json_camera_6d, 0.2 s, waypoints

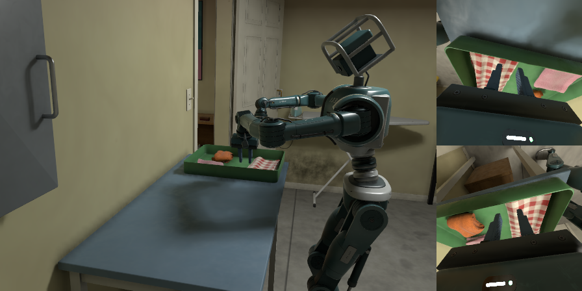R 211 -15 1954, -11 99 -8, 97 8 -24, 33. L 120 63 1640, 6 84 54, -96 -9 25, 31. Base. Camera 561, 2 -97 -25
{"right": {"position": [0.211, -0.015, 1.954], "rotation": [0.234, 0.103, 0.967, 0.967, 0.083, -0.243], "gripper": 0.033}, "left": {"position": [0.120, 0.063, 1.640], "rotation": [-0.258, 0.537, -0.803, -0.964, -0.087, 0.251], "gripper": 0.031}, "base": [0.000, 0.000, 0.000]}

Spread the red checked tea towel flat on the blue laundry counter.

{"right": {"position": [0.211, -0.002, 1.944], "rotation": [0.252, -0.012, 0.968, 0.964, 0.087, -0.250], "gripper": 0.036}, "left": {"position": [0.116, 0.071, 1.661], "rotation": [-0.282, 0.439, -0.853, -0.957, -0.071, 0.280], "gripper": 0.036}, "base": [0.000, 0.000, 0.000]}
